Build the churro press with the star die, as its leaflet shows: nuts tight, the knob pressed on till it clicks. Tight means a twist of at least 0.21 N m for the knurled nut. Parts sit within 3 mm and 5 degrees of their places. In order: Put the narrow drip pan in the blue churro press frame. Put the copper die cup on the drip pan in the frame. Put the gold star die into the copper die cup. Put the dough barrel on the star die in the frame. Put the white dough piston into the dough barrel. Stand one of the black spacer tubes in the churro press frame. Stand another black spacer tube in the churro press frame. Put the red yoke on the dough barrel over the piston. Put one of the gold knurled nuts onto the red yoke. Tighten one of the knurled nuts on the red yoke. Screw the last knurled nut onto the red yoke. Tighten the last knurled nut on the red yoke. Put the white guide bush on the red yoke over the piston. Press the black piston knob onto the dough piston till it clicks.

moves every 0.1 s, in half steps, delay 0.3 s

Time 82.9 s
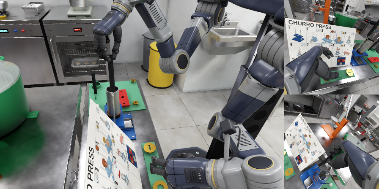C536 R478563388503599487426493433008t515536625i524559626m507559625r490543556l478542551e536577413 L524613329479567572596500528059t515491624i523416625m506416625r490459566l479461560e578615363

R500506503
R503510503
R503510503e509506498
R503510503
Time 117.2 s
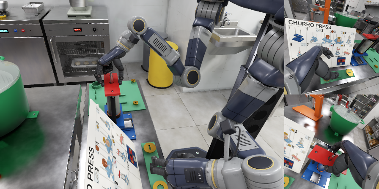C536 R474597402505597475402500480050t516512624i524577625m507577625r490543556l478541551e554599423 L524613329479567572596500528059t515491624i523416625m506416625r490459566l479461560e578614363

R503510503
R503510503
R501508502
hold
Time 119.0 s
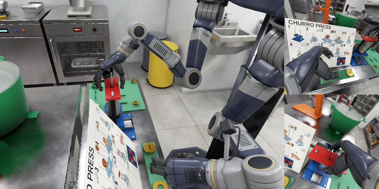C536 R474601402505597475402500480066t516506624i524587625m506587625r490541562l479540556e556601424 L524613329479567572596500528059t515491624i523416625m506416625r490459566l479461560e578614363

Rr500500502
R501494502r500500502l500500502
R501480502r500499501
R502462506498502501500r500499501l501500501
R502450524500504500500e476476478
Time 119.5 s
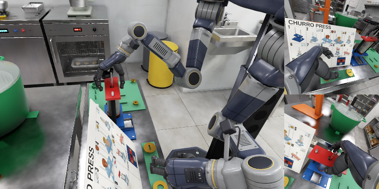C536 R474601402505597475402500480065t515506624i523587625m506587625r490541565l478540558e555601424 L524613329479567572596500528059t515491624i523416625m506416625r490459566l479461560e578614363

R502448546503504500500e469474482
R506468571506510500500e475488498
R511492590510516499500e487506516
R523518591510518499500e505522527
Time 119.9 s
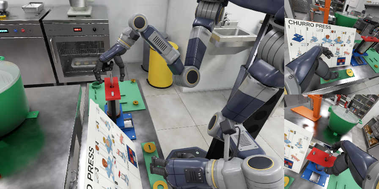C536 R474592407504597475402500482065t515506624i523587625m506587625r490540566l479540559e551597421 L524613329479567572596500528059t515491624i523416625m506416625r490459566l479461560e578615363

R530536585510518499500e526536536
R535554575510518499500
R539564564510518499500
R540574553511518498500
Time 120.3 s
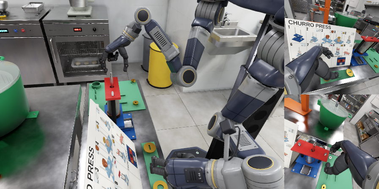C536 R478595426502598482400501496065t515507624i523587625m506587625r490540566l479540559e552601426 L524613329479567572596500528059t515491624i523416625m506416625r490459566l479461560e578615363

R541580544511518498500
R541584536510518499500
R542584530510518499500
R539586524510518499500
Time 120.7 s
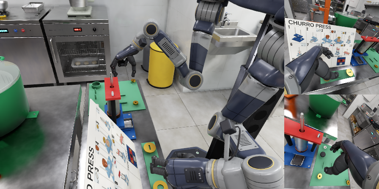C536 R485608438501599489400502508065t515507624i523587625m506587625r490540566l479540559e563610437 L524613329479567572596500528059t515491624i523416625m506416625r490459566l479461560e578615363

R535588520510516499500
R529584515507512499500
R522574507503508500500
R515554503
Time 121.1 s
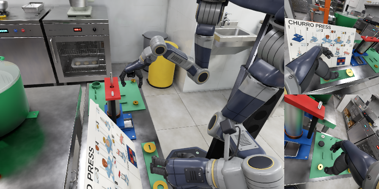C536 R494630445500600498403500523065t515507624i523587625m506587625r490540566l479540559e582616470 L524613329479567572596500528059t515491624i523416625m506416625r490459566l479461560e578615363

R508536501
R504518502
hold
hold
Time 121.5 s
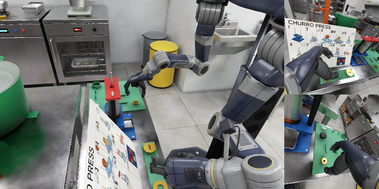C536 R498643446500600499404500526065t515507624i523587625m506587625r490540566l479540559e585614483 L524613329479567571596500528059t515491624i523416625m506416625r490459566l479461560e578615363

hold
hold
hold
R502500499
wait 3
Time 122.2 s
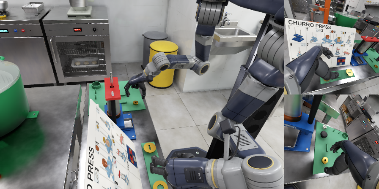C536 R498643446500600499404500526065t515507624i523587625m506587625r490540566l479540559e586614483 L524613329479567571596500528059t515491624i523416625m506416625r490459566l479461560e578615363

R501514502t500509500i500491500m500492500
R501530502t500504500i500498500m500498500e498496513
R501538502t501513499i500494500m500494499r500500498l500500499e497496515
R501538502500500500500t500504500i500495500m500495500r499500500l500499500e499496511
R501532502t500504500i500495500m500495500r499500500e499496508
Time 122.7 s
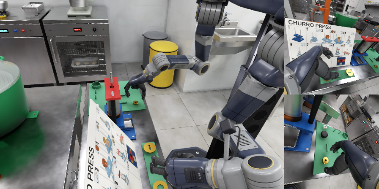C536 R498646446500600499404500526057t515510624i523583625m506583626r490540566l479540559e586614484 L524613329479567571596500528059t515491624i523416625m506416625r490459566l479461560e578615363

R501524502t499501500i500496500m500496500r500500501
R503512500t500510499i500496500m500496499r500500499l500500499
Rt500501500i500498500m500498500r501500500l500500501
Rt500506499i500496499m500496499r500500499l500500499
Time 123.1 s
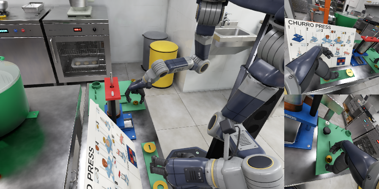C536 R497653446500600500404500527046t515517624i523578625m506578625r490540566l479539559e586613486 L524613329479567571596500528059t515491624i523416625m506416625r490459566l479461560e578614363

Rt500496501i500501500m500501501r500500501l500500501
Rt500502500i500497500m500497500
Rt500502501i500497501m500496501
Rt500504500i500496500m500495500
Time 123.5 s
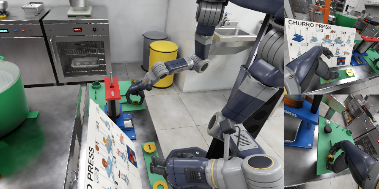C536 R498654446500600499404500526037t515522624i523574625m506574625r490540565l478539559e586613487 L524613329479567571596500528059t515491624i523416625m506416625r490459566l479461560e578615363

Rt500504500i500495500m500495500
Rt500504500i500494500m500495500
Rt500504500m500495500
Rt500504500i500495500m500495500
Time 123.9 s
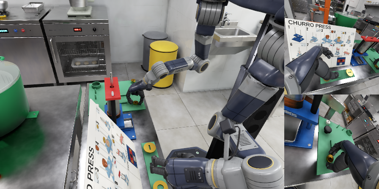C536 R498654446500600499404500527031t515524624i523570625m506570625r490540566l478539560e586613487 L524613329479567571596500528059t515491624i523416625m506416625r490459566l479461560e578615363

Rt500499500i500494500m500495500
Rt500504499i500497499m500498499r500500499
Rt501512497i499495498m500496498r500500497l501501498
Rt502521494i499494497m500494496
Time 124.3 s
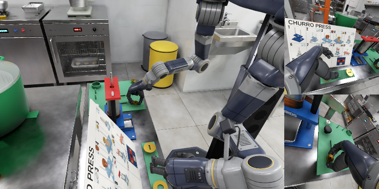C536 R497654446500600499404500527024t515526625i524565626m506565626r490540566l478539560e586613487 L524613329479567571596500528059t515491624i523416625m506416625r490459566l479461560e578615363

Ri499493498m499493497r500500497l501501497
R501496502i499491498m499491497r500500497
R501482502r500500497l501500498
R500468500r500500497l500500498
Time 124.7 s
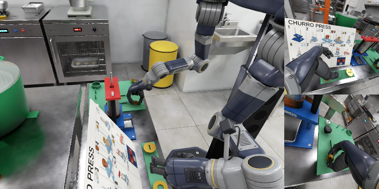C536 R498654446500600499404500527021t515528624i524564625m507565625r490540564l479540558e586613487 L524613329479567571596500528059t515491624i523416625m506416625r490459566l479461560e578615363

R500466500r500500497l500500498
R503470500
R501482502r500501497l500501498
R501492502
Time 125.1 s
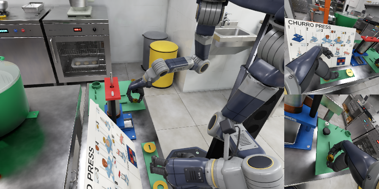C536 R497649446500600499404500527021t516528624i524564626m506565625r490540560l479540555e586613485 L524613329479567571596500528059t515491624i523416625m506416625r490459566l479461560e578615363

hold
Rr500501499l500501498
hold
R501490502e499490498 L503490500e500490497
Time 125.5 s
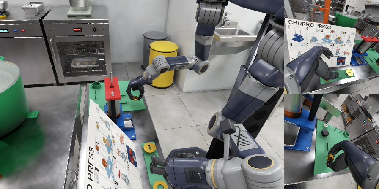C536 R497647446500600499404500526021t515528624i524564626m506565625r490541557l478541553e586614484 L524613329479567571596500528059t515491624i523416625m506416625r490459566l479461560e578615363

R501472502t501517495r499501499e497474497 L503472500e500474497
R502458499e497464497 L501458502e497462497
R503452500e498462494 L501452502e492458497
R501452502e498462494 L501452502e492458497
R500456500e497462497 L503456500e497460497
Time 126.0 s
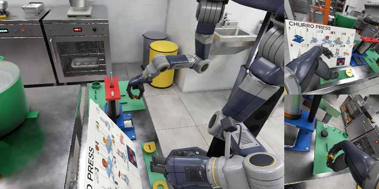C536 R497643446500600499404500527021t515528624i524564626m506565625r490542556l478542551e585609484 L524608329479567572596500528059t515491624i523416625m506416625r490459566l479461560e577610363

R502468499e498460501 L503468500e506462500
R503484500e501470504 Le510474502
Re500488503
hold
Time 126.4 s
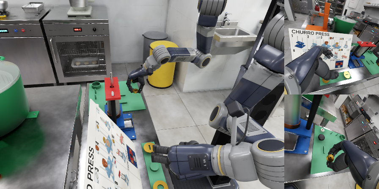C536 R497634446500600499404500526021t515528624i524564626m506565625r490542556l478542551e585603484 L524599329479567571596500528059t515491624i523416625m506416625r490459566l479461560e576603362

hold
L501496502
R503496500
R505480496500494500500
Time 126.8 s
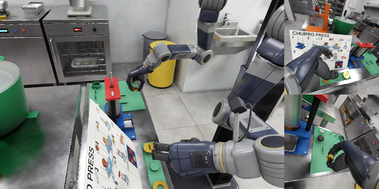C536 R497632446500600499404500527021t515528624i524564626m506565625r489542556l478542551e585599485 L524598329479567572596500528059t515491624i523416625m506416625r490459566l479461560e578600363

R505458490500488500500
R506438474498478501500
R509426453498470501500
R509422437498466501500
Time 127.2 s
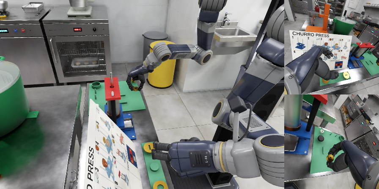C536 R498629445500600500403500523021t515528624i524564626m506565625r489542556l478542551e585599483 L524598329479567571596500528059t515491624i523416625m506416625r490459566l479461560e578600363

R507426428498464501500
R502432422498464501500
R495436420498464501500
R489438420500466500500
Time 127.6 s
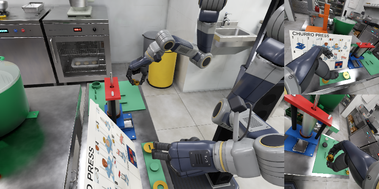C536 R499613434499600498400499501021t515528624i524564626m506565625r489542556l478542551e581602470 L524598329479567571596500528059t515491624i523416625m506416625r490459566l479461560e578600363

R484442419498466501500
R475446419498464501500e460466395
R465448419498464501500e454458400
R455452423497464503500e446454415
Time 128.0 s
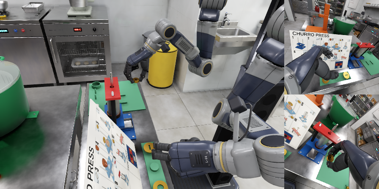C536 R497599416500600497404499474021t515528624i524564626m506565625r489542556l478542551e574599445 L524598329479567571596500528059t515491624i523416625m506416625r490459566l479461560e578600363

R448460426497464503500
R444480437498468501500
R444500450498474501500
R460518471497486503500
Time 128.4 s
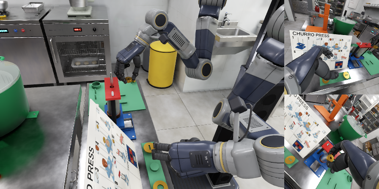C536 R488589397500600496415498448021t515528624i524564626m506565625r489542556l478542551e562589425 L524598329479567572596500528059t515491624i523416625m506416625r490459566l479461560e578600363

R481526490i498490497m500491496r500501499
R497520500498500501500
hold
hold
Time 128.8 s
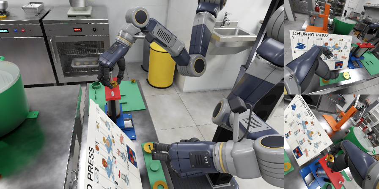C536 R478590388500600496424497435021t515528624i524564626m506565625r489542556l478542551e556585423 L524598329479567572596500528059t515491624i523416625m506416625r490459566l479461560e578600363

R501500502
hold
hold
hold
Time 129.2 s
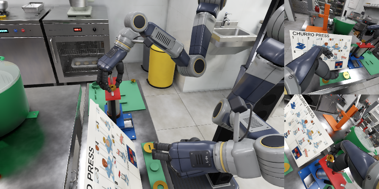C536 R478592388499600495424497435021t515528624i523564626m506564625r490543556l478542551e557586423 L524598329479567572596500528059t515491624i523416625m506416625r490459566l479461560e578600363

hold
R503498503
hold
R503498503
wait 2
R503500503502500499500
R501502502
R501504502502500499500
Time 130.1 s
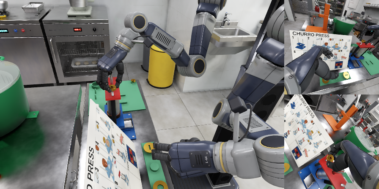C536 R478592388499600495424496435021t515528624i523564626m506564625r490543556l478542551e557586423 L524598329479567572596500528059t515491624i523416625m506416625r490459566l479461560e578600363

R500504503502500499500
R500506503
R503508503
R503508503
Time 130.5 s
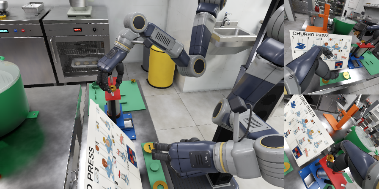C536 R478593388501600496424498435021t515528624i523564626m506564625r490543556l478542551e556586423 L524598329479567572596500528059t515491624i523416625m506416625r490459566l479461560e578600363

R503506503
R503504503
hold
hold
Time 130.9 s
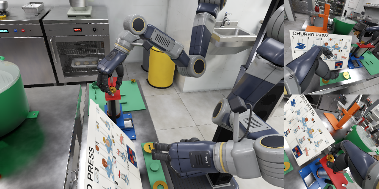C536 R477594388501600497424498435021t515528624i523564626m506564625r490543556l478542551e557587424 L524598329479567572596500528059t515491624i523416625m506416625r490459566l479461560e578600363

R500504500503500500500
R498508501507502502500
R498504501504504502500
R500500503501510502500
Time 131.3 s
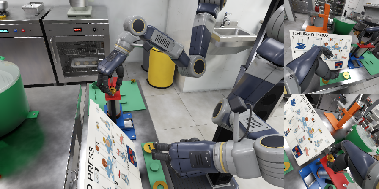C536 R478595388501600497424498435021t515528624i523564626m506564625r490543556l478542551e557587424 L524598329479567572596500528059t515491624i523416625m506416625r490459566l479461560e578600363

R500498503500522500500
R498498504500534500500
R498498504500548500500e521496487
R500498503501558502500
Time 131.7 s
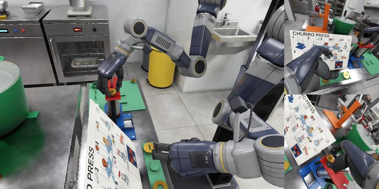C536 R477596388500600500420500440021t515527624i523563625m506564625r490543556l478542551e558587424 L524598329479567572596500528059t515491624i523416625m506416625r490459566l479461560e578600363

R501498504501556502500
R500498506498548501500
R500498506500528500500
hold
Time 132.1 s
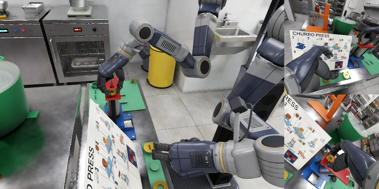C536 R477596388500600500404500473021t515527624i523563625m506564625r490543556l478542551e562586421 L524598329479567572596500528059t515491624i523416625m506416625r490459566l479461560e578600363

hold
R501498504500498500500t500514497i499494498m500494498
R501498504500496500500t500505499i500498499m500498499
R501498504500490500500t500499500i500501500m500501500
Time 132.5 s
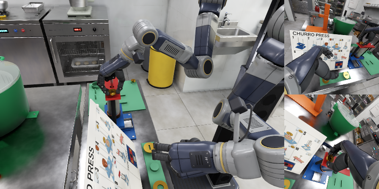C536 R477596388500600500400500490021t515527624i523563625m506564625r490543556l478542551e563585420 L524598329479567572596500528059t515491624i523416625m506416625r490459566l479461560e578600363

R501498504500480500500t500498500i500502500m500502500
R500498503500462500500t500497500i500503500m500503500
R500498503500442500500t499496500i500504500m500504500
R501500502500426500500t499495500i500507500m500506500r500498504l501498503
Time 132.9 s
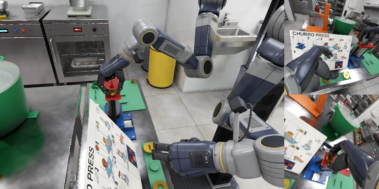C536 R477596388500600500401500485024t515525624i523564625m506565625r490543556l478542551e562586421 L524598329479567572596500528059t515491624i523416625m506416625r490459566l479461560e578600363

R504500502499416498500t500497500m500505500r500499504l500499503e467496507
R504500502499412498500t500499500r500498507l501498506
R503498500497412500500l500500504
R501498502498412501500m500501500r500500504
